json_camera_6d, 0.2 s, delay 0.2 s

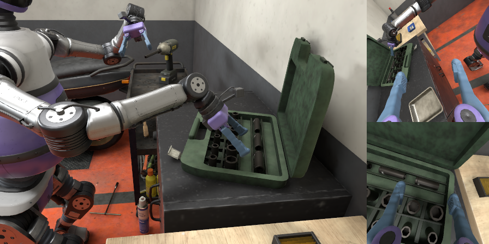R 168 52 753, 70 68 23, -16 46 -87, 95. L -189 -287 1049, 10 87 -48, -97 19 15, 100. Camera 485, 2 -88 -47
{"right": {"position": [0.168, 0.052, 0.753], "rotation": [0.701, -0.571, -0.426, -0.156, 0.461, -0.874], "gripper": 0.095}, "left": {"position": [-0.189, -0.287, 1.049], "rotation": [-0.224, -0.446, -0.867, -0.970, 0.192, 0.151], "gripper": 0.100}}

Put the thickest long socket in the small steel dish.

{"right": {"position": [0.186, 0.064, 0.756], "rotation": [0.698, -0.563, -0.443, -0.182, 0.458, -0.870], "gripper": 0.095}, "left": {"position": [-0.189, -0.287, 1.049], "rotation": [-0.223, -0.446, -0.867, -0.970, 0.192, 0.151], "gripper": 0.100}}
